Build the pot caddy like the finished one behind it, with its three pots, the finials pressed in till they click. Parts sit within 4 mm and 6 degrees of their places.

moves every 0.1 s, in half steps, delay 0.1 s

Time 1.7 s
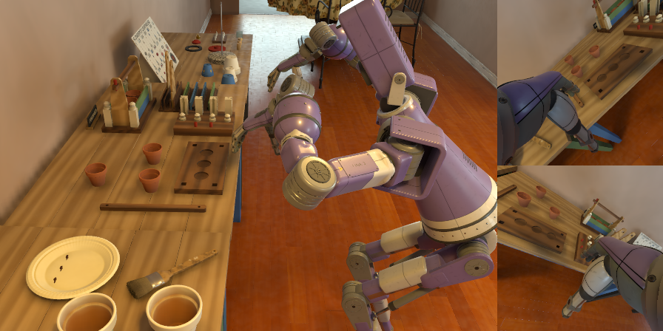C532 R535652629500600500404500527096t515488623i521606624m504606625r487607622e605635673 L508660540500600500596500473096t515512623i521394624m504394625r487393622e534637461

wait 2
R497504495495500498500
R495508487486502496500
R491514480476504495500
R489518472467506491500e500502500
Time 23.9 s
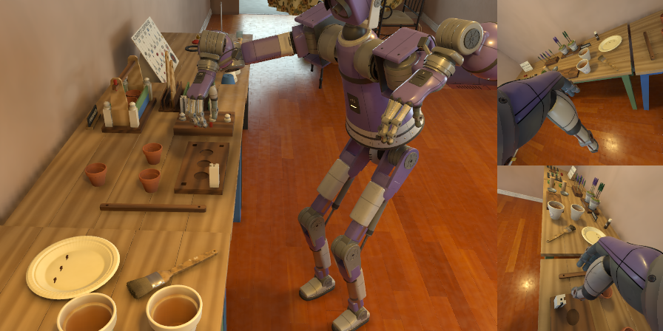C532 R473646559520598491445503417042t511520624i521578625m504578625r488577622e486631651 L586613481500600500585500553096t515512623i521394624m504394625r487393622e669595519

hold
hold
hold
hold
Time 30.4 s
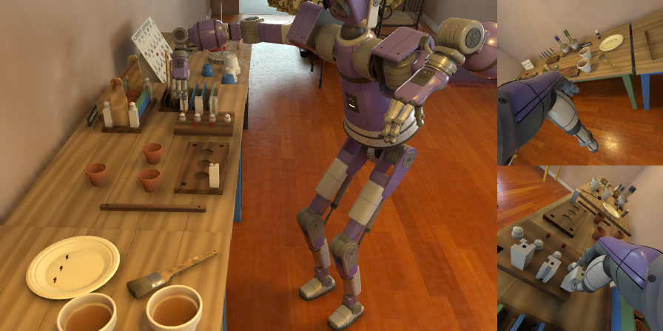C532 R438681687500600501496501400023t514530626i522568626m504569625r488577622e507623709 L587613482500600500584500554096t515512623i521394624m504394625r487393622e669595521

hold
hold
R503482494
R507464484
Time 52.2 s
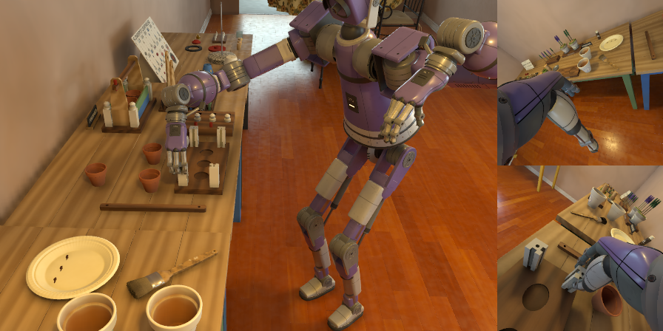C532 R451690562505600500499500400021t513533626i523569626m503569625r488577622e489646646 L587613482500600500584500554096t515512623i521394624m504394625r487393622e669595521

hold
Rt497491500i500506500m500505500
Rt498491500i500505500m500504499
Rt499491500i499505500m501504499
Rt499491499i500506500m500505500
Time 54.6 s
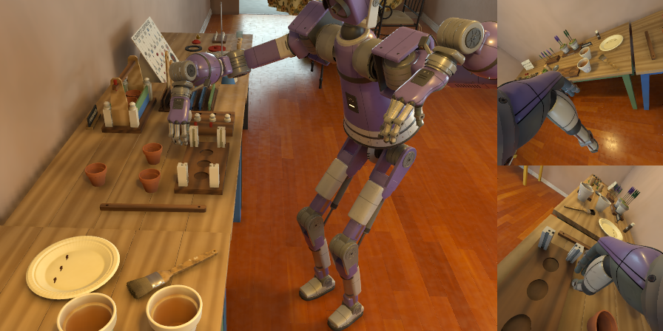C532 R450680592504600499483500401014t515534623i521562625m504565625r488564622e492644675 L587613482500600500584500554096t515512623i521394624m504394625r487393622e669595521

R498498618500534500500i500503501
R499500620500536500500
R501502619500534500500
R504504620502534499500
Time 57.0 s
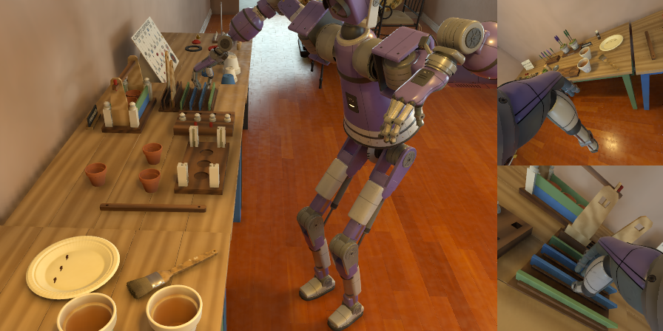C532 R453692733500600499400500503019t515530624i521564625m504564625r488564622e534598725 L587613482500600500584500554096t515512623i521394624m504394625r487393622e669595521

hold
R500500500
hold
R499504498
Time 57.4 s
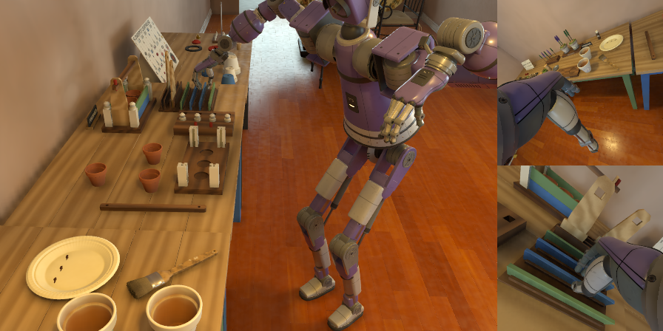C532 R453694736500600500400500503019t515530624i521564625m504564625r488564622e535600726 L587613482500600500584500554096t515512623i521394624m504394625r487393622e669595521

R499516498
R496528498
R496530498502500499500
R497526499
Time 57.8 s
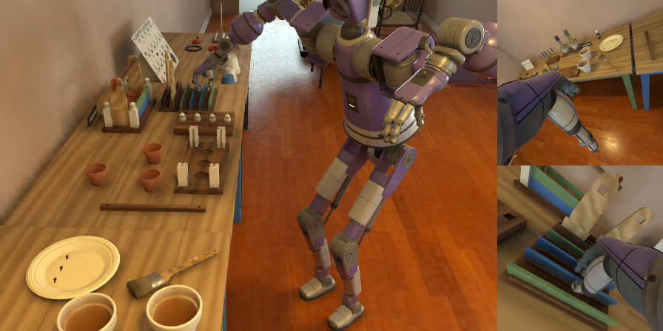C532 R453696735500600500400500503019t515530624i521564625m504564625r488564622e534602726 L587613482500600500584500554096t515512623i521394624m504394625r487393622e669595521

R500516500
hold
hold
hold
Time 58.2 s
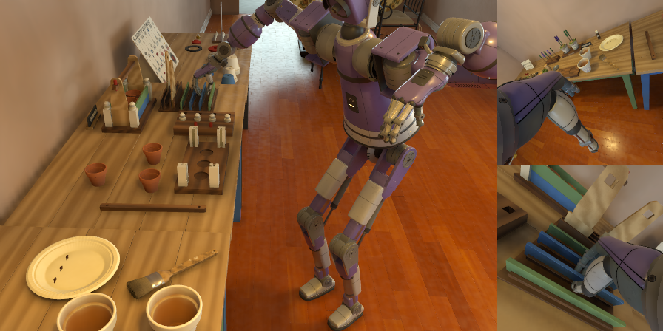C532 R453700735500600501400500503019t515530624i521564625m504564625r488564622e532604726 L587613482500600500584500554096t515512623i521394624m504394625r487393622e669595521

Rt501510499i500491497m500492496
hold
Rt501510499i500492498m500492497
Rt502511498i500494498m500494498
Rt501511498i500494498m500494498
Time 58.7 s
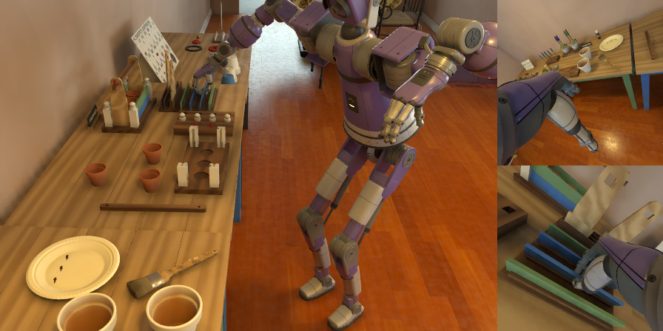C532 R453700735500600501400500503005t515537624i521557623m504557622r488564622e532604726 L587613482500600500584500554096t515512623i521394624m504394625r487393622e669595521

Rt501513497i500493497m500493497
Rt501516495i500492497
Rt501517494m501492496
Rt501517494i499492497
Ri498492496
hold
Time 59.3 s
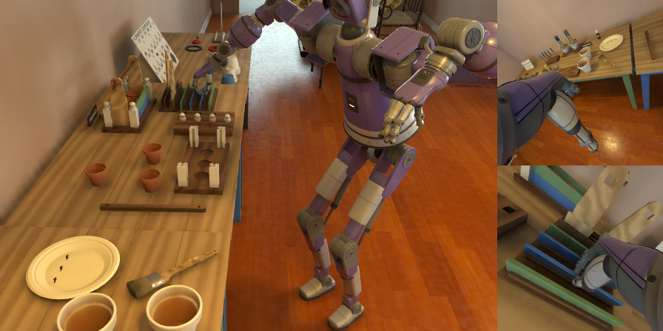C532 R453700735500600501400500503003t516538625i522556623m505556622r488564622e532604726 L587613482500600500584500554096t515512623i521394624m504394625r487393622e669595521

hold
R500488500
R500474500
R500462500
R499458498
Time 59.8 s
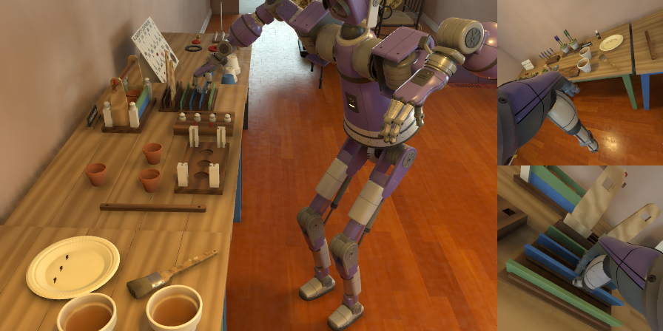C532 R453698736500600501400500503003t515538625i521556623m505556622r488564622e533602726 L587613482500600500584500554096t515512623i521394624m504394625r487393622e669595521

R500462500
R500472500
R500486500
hold
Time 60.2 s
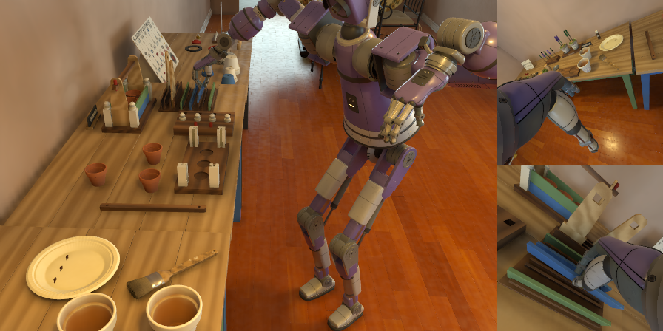C532 R453690735500600501400500503003t516538625i521556623m505555622r488564622e535598726 L587613482500600500584500554096t515512623i521394624m504394625r487393622e669595521

hold
hold
hold
Re506508503
hold
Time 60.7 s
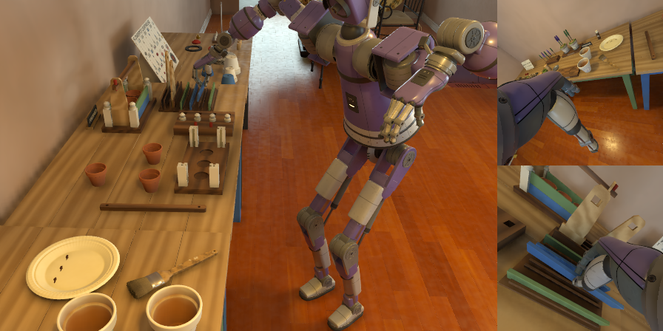C532 R453690735500600501400500503003t516538625i521556623m505555622r488564622e535598726 L587613482500600500584500554096t515512623i521394624m504394625r487393622e669595521

Re516518507
R500498500
R501490486
R502480467
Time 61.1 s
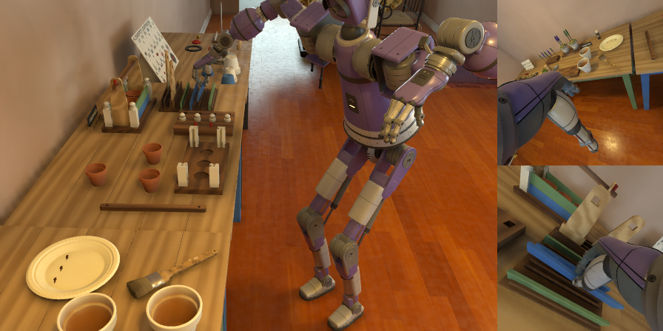C532 R453689735500600501400500503003t516538625i521556623m505555622r488564622e538600727 L587613482500600500584500554096t515512623i521394624m504394625r487393622e669596521

R501476437499500498500e488452486
R499476413e479446480
R500476394498498497500
R500478387499498494500
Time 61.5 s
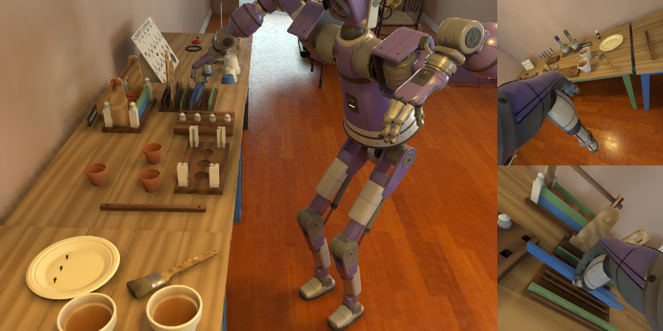C532 R453685722501600501400501503003t516538625i521556623m505555622r488564622e535592724 L587613482500600500584500554096t515512623i521394624m504394625r487393622e669596521

R499478385
R499480385498500497500
R499480385498500497500
R499482388499498494500
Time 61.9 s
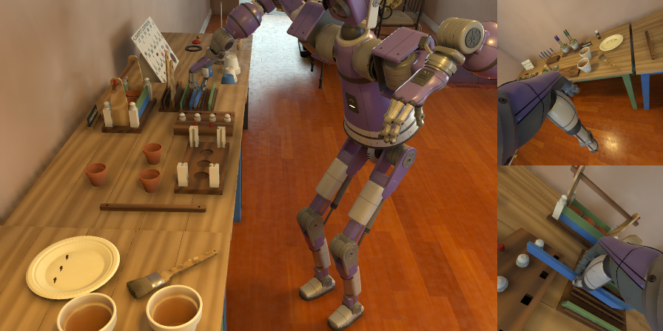C532 R453680698504600500400504502003t516538625i521556623m505555622r488564622e534590723 L587613482500600500584500554096t515512623i521394624m504394625r487393622e669596521

R500482387
R500482387500498496500
R498482386500500496500
R497484385499500494500
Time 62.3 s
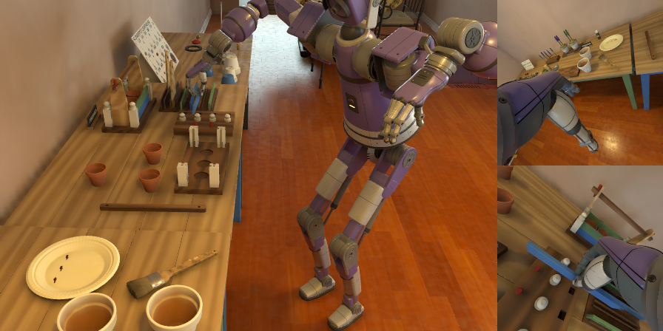C532 R453676675507600500400507501003t516538625i521556623m505555622r488564622e527596722 L587613482500600500584500554096t515512623i521394624m504394625r487393622e669596521

R497484385499498494500
R494486388500498496500
R493490387500498496500
R492494385500500496500
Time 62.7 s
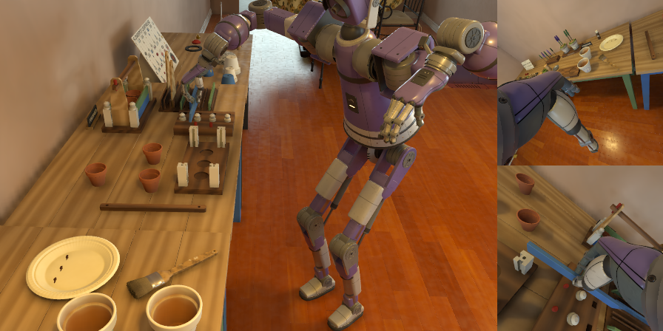C532 R452673651511599500401511501003t516538625i521556623m505555622r488564622e514609716 L587613482500600500584500554096t515512623i521394624m504394625r487393622e669596521

R493498387500500496500e428574421
R496500383500498496500
R497498385500498496500
R501502384499498494500
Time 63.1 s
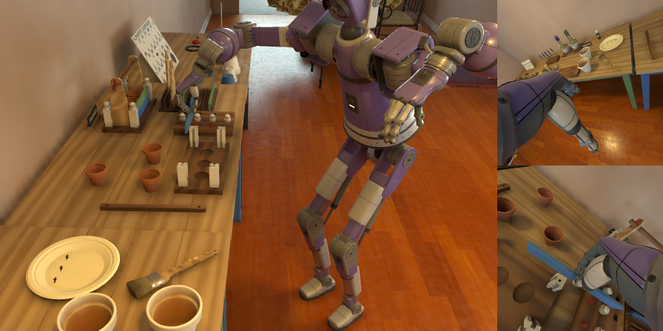C532 R451673628515599500401515500003t516538625i521556623m505555622r488564622e499625701 L587613482500600500584500554096t515512623i521394624m504394625r487393622e669596521

R500502387
R499504385500498496500
R501508396
R501512412499500498500e480512417
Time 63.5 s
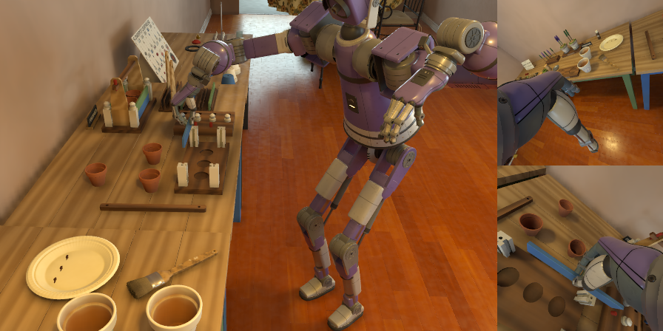C532 R451673604518598500402518499003t516538625i521556623m505555622r488564622e489635679 L587613482500600500584500554096t515512623i521394624m504394625r487393622e669596521

R501518437
R499518466
R502516487
R501506497500500500500
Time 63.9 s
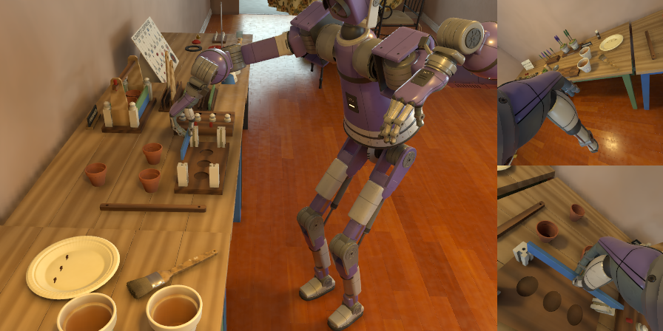C532 R451677593519598499402519499003t516538625i521556623m505555622r488564622e487637666 L587613482500600500584500554096t515512623i521394624m504394625r487393622e669595521

hold
hold
R500502500
R498506501
R498510501499498498500
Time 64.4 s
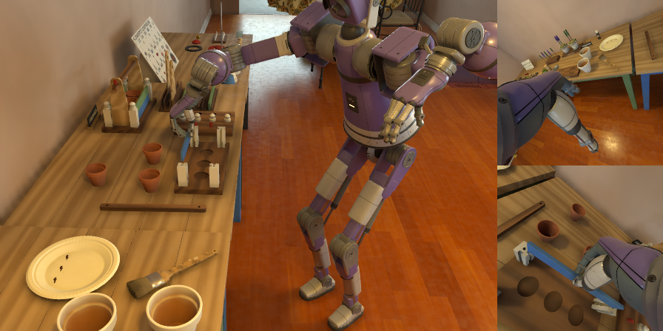C532 R451677593519598499402519499003t516538625i521556623m505555622r488564622e487638666 L587613482500600500584500554096t515512623i521394624m504394625r487393622e669595521

R500512500
R500512500
R500510500
hold
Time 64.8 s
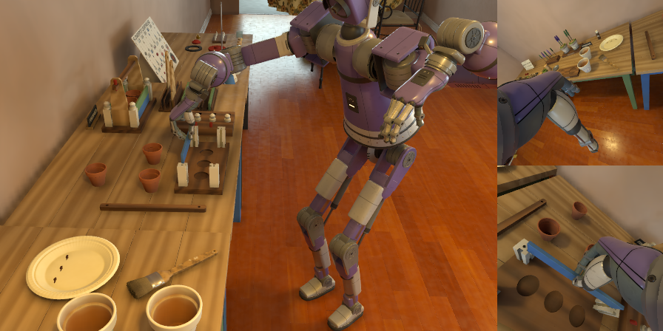C532 R451680593520598499402520498003t516538625i521556623m505555622r488564622e487639666 L587613482500600500584500554096t515512623i521394624m504394625r487393622e669595521

hold
hold
R500516500
R500532500
R500544500
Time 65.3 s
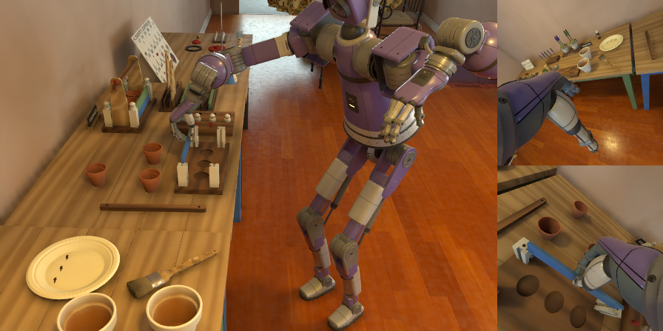C532 R451682593520598499402520498003t516538625i521556623m505555622r488564622e487639666 L587613482500600500584500554096t515512623i521394624m504394625r487393622e669595521

R500546500
R500550500
R500548500
R500542500
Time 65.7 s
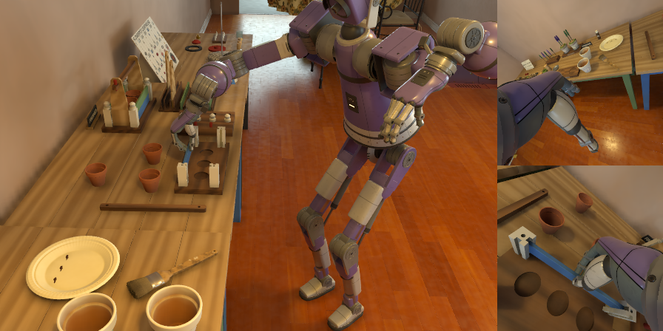C532 R451692593520598499402520498003t516538625i521556623m505555622r488564622e489643666 L587613482500600500584500554096t515512623i521394624m504394625r487393622e669595521

R500530500
R500516500
hold
hold
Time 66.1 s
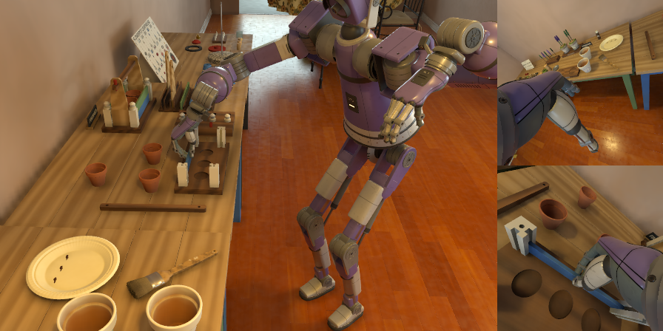C532 R451697593520598499402520498003t516538625i521556623m505555622r488564622e490646666 L587613482500600500584500554096t515512623i521394624m504394625r487393622e669595521

Rt498493500i499504500m500504500
Rt499495499m501504500
Rt500496498
Rt499493499i499504500m501504499
Rt498493500i500506501m499507502
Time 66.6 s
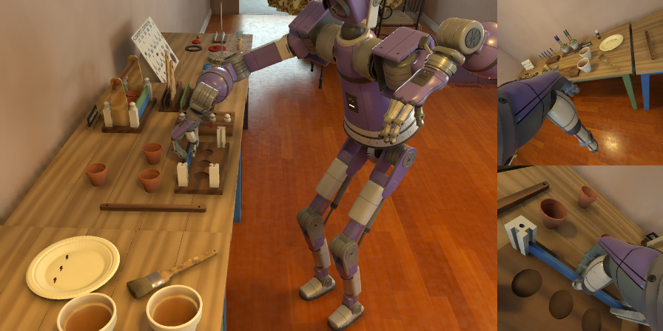C532 R451697593520598499402520498010t515533624i520559623m505559622r488564622e490646666 L587613482500600500584500554096t515512623i521394624m504394625r487393622e669595521

Rt498495501i501507502m499506503
Ri501503502m499502502
Rm499501501
Ri501500501m499500501
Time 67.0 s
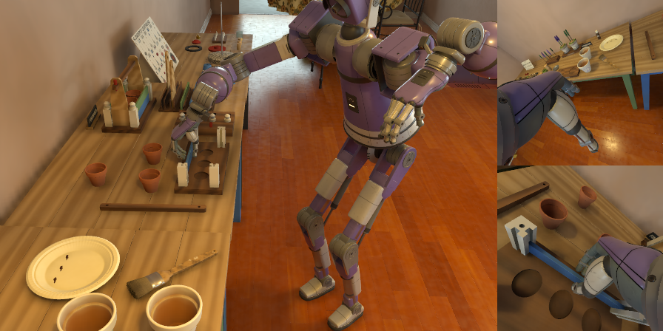C532 R451697593520598499402520498023t513527624i520566625m505564624r488564622e490646666 L587613482500600500584500554096t515512623i521394624m504394625r487393622e669595521

hold
Rm500500501
hold
R500496500t502502500i500498500m500499500
R500480500t502505499i500497499
R499462503t502502500i500498500e490480503
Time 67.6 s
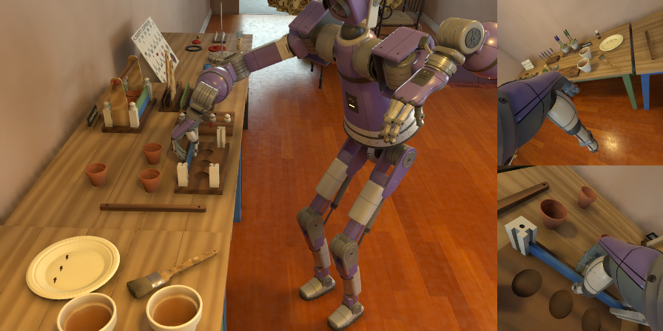C532 R451697593520598499402520498021t514528624i521565625m504564625r488564622e490646666 L587613482500600500584500554096t515512623i521394624m504394625r487393622e669595521

R499454514t501504499i500498499
R497458531501502502500t501508498i499496499m500498499
R497462559t500501500i499500500m501500500
R493464585502502503500t500503500i500499500m500499500
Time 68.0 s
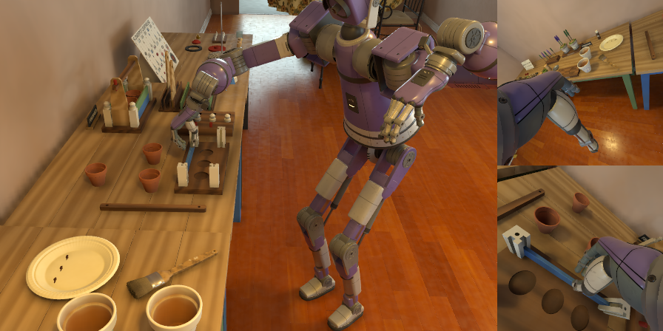C532 R451688597519598499402519499013t515535623i521562624m504563625r488564622e489642669 L587613482500600500584500554096t515512623i521394624m504394625r487393622e669596521

R492468603500500504500t499495502i500502501m500501501
R491472611500500504500t500496501
R490476612500500504500
R488478613500502504500
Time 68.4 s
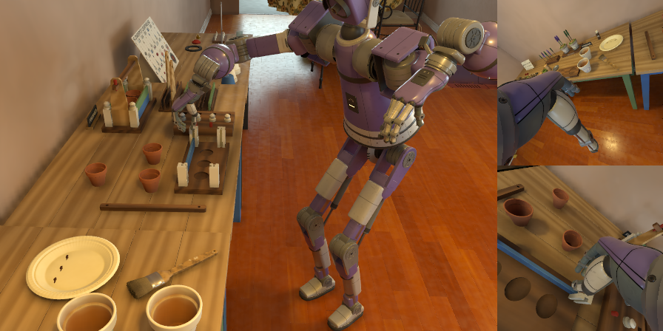C532 R449682618516599499401516499017t515531624i521563625m504564625r488564622e493636687 L587613482500600500584500554096t515512623i521394624m504394625r487393622e669596521

R485484612
R483492611502502503500
R482504614
R482514614500500504500
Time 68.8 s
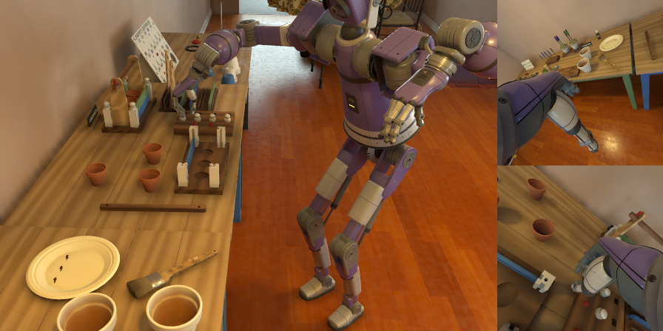C532 R446679641513599500401513500018t515530624i521563625m504564625r488564622e502625705 L587613482500600500584500554096t515512623i521394624m504394625r487393622e669596521

R485520612498502505500
R490520612500502504500
R494520616500502504500
R495516613500500504500e546448529
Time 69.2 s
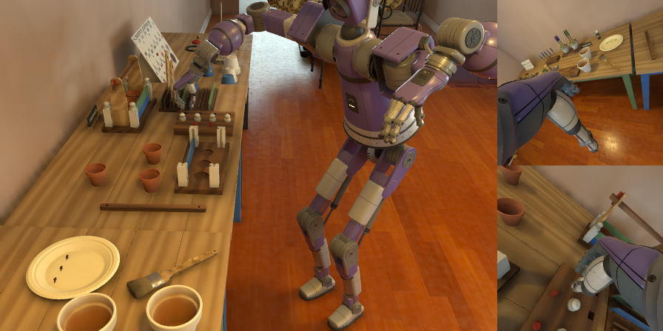C532 R443683664510600500400510501018t515530624i521563625m504564625r488564622e513612715 L587613482500600500584500554096t515512623i521394624m504394625r487393622e669596521

R497514617501502506500e542452522
R500512613e537458516
R502514616500502504500e532462512
R501510615
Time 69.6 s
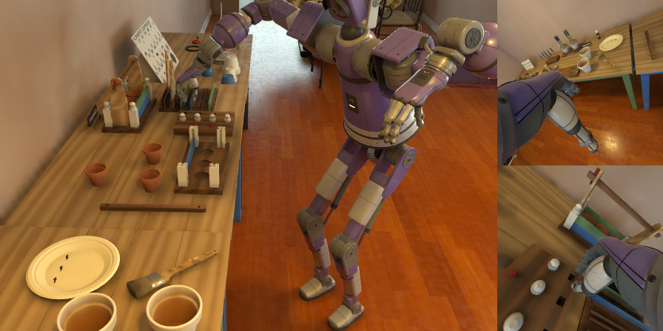C532 R443686688506600500400506502018t515530624i521563625m504564625r488564622e521601720 L587613482500600500584500554096t515512623i521394624m504394625r487393622e669596521

R501512612500500504500
R502514614501500506500
R501514615501502506500
R500514613
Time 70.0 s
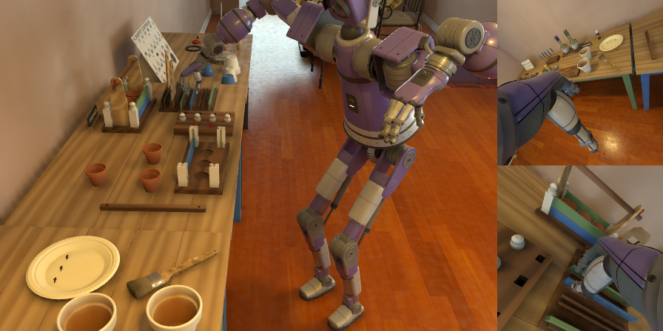C532 R443689712503600499400503502018t515530624i521563625m504564625r488564622e525596721 L587613482500600500584500554096t515512623i521394624m504394625r487393622e669596521

R500516606502502503500
R501518591
R501518566501500502500
R499516539
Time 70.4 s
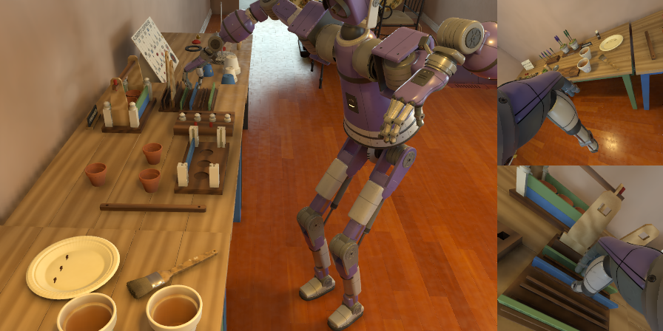C532 R443692732501600500400501504018t515530624i521563625m504564625r488564622e527601723 L587613482500600500584500554096t515512623i521394624m504394625r487393622e669596521

R501512518
hold
hold
hold
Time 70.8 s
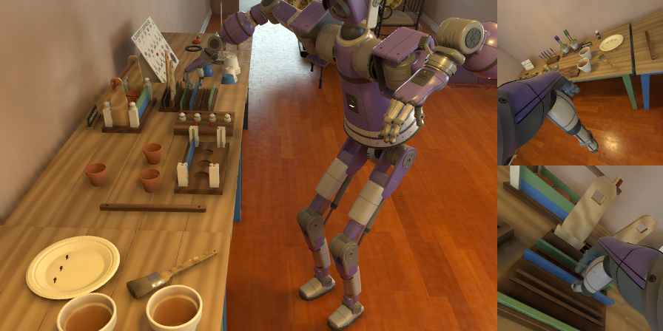C532 R443694736500600500400500503018t515530624i521563625m504564625r488564622e528605724 L587613482500600500584500554096t515512623i521394624m504394625r487393622e669596521

R500514500
R498528501
R497532499499498503500
R499526498
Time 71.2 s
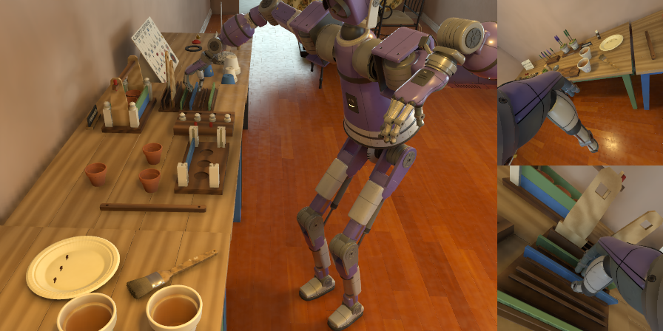C532 R443697736500600500400500503018t515530624i521563625m504564625r488564622e527607723 L587613482500600500584500554096t515512623i521394624m504394625r487393622e669596521

R500514500500500500500
hold
hold
Rt500507500i501496500m500495500
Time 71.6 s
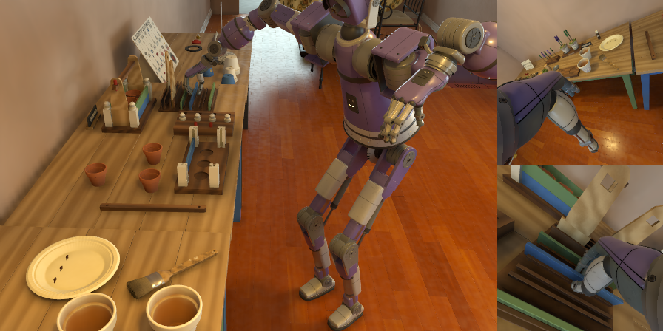C532 R443700736500600500400500503018t515530624i521563625m504564625r488564622e526609723 L587613482500600500584500554096t515512623i521394624m504394625r487393622e669596521

Rt501511499i501491498m500491497
Rt501512498i500491497m500491496
Rt502512498i500491497m500492496
Rt502515496i499491497m501492496
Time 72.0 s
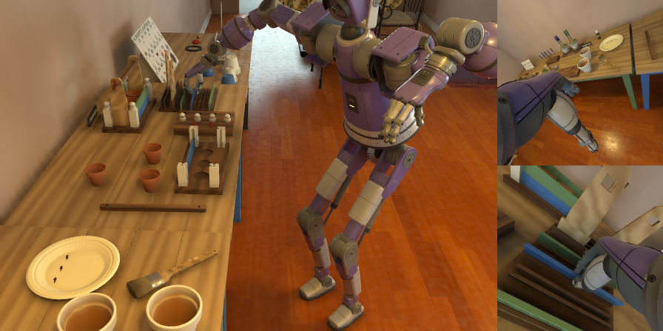C532 R443700736500600500400500503005t516537624i521557624m504557623r488564622e526609723 L587613482500600500584500554096t515512623i521394624m504394625r487393622e669596521

Rt502516495i499491497m501492496
Rt502519494
Rt501519493
hold
Rt502518493
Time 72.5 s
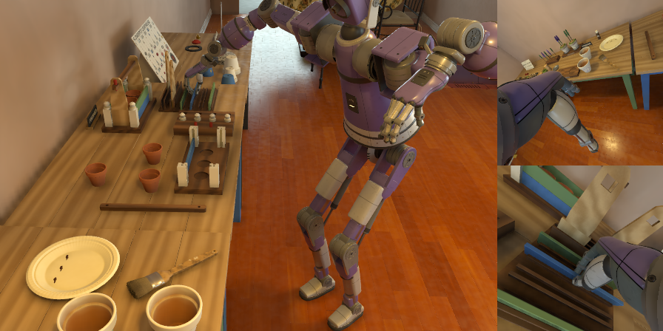C532 R443700736500600500400500503003t516539625i521557624m504557623r488564622e526609723 L587613482500600500584500554096t515512623i521394624m504394625r487393622e669596521

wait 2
R500488500
R500474500
R501462502
R501458502
